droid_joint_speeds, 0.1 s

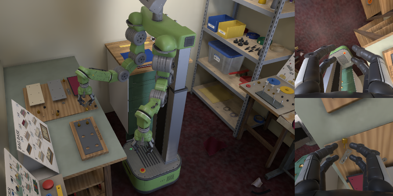R joints -12 -5 49 73 102 165 134, 484 -121 888, -2 -5 -100, 95 -31 0, 27, tips 18 -22 147, 18 22 147, -18 22 147, -18 -22 147. L joints 48 -30 87 60 111 159 -149, 326 472 944, 0 0 -100, 85 -52 0, 40, tips 18 28 147, 18 -28 146, -18 -28 146, -18 28 146. Torso joints 712. Base. Camera 763 1345 2031, -37 -71 -60, -90 43 4

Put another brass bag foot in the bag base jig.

[-0.01, 0.00, -0.10, 0.09, -0.02, 0.03, 0.15, 0.78, 0.000, 0.000, 0.000, 0.000, 0.000, 0.000, 0.000, 0.000, 0.000, 0.000, 0.000, 0.000, 0.00, 0.00, 0.00, 0.00, 0.00, 0.00, 0.00, 0.68, 0.000, 0.000, 0.000, 0.000, 0.000, 0.000, 0.000, 0.000, 0.000, 0.000, 0.000, 0.000, 0.000, 0.000, 0.000, 0.00]
